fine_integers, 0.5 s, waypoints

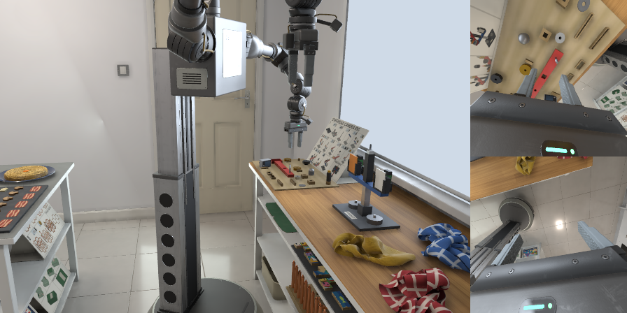R 459 -419 558, 0 0 -100, 48 -88 0, 110. L 297 496 169, 0 0 -100, -69 -72 0, 45. Base. Camera 630 -1441 629, -31 92 -26, 95 32 0
45933,-41941,55847,30425,7770,2,11000,29656,49634,16886,29116,-11748,-24,4531,0,0,0

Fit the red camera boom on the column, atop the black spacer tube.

45979,-42002,55771,30427,7770,-7,11000,21981,58670,6047,27059,-15979,-6,4531,6,1,5
